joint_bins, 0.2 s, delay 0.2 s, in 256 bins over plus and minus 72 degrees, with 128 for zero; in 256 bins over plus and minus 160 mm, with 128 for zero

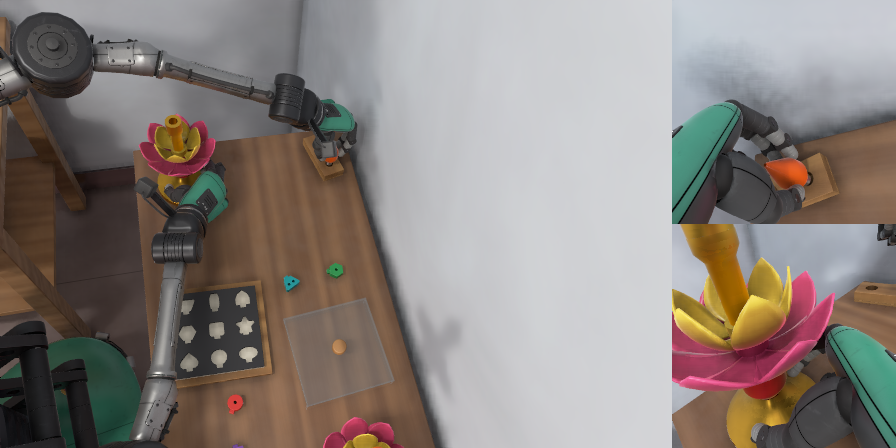R joints 56 4 -72 81 -144 32 -113, 471 273 832, -20 73 -66, 93 35 11, 56, tips 20 10 125, 24 80 125, 8 82 125, -10 41 61, -22 40 56. L joints 106 23 -121 49 86 -44 47, 746 235 862, 0 0 -100, -98 -20 0, 23, tips 15 -26 124, 24 -64 125, 6 -65 125, -10 -41 58, -21 -40 52. Torso joints 211. Base. Camera 412 -317 1741, 28 40 -87, 92 -37 13

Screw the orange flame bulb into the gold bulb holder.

128 128 128 128 128 128 128 110 128 128 128 128 128 128 128 128 128 128 128 128 128 128 128 140 133 123 148 119 110 163 22 127 127 128 128 128 128 128 128 128 128 128 128 128 128 128 128 128 128 128
